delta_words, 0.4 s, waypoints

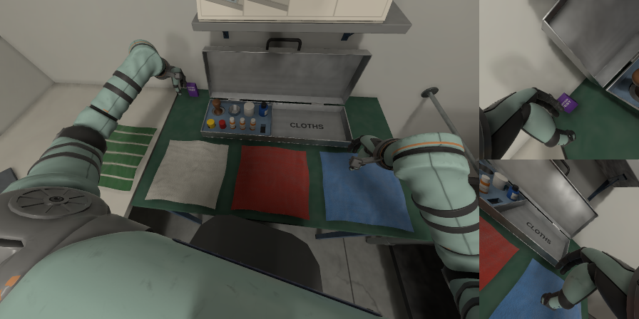R 308 415 219, 0 100 0, 29 0 96, 47, tips 12 10 104, 18 69 105, 3 69 105. L -255 433 568, 0 100 0, -12 0 -99, 36, tips 13 -15 105, 18 -63 105, 3 -64 105. Base. Head 17 54. Camera 542, -3 88 47, 100 4 0

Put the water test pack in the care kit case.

R right 0 tipaway 0 open 1t500500500i500500500m500500500 L right 8 down 7 away 55 tipaway 1 cw 1 close 1t500499500i500501500m500501501 B500500500 E499500
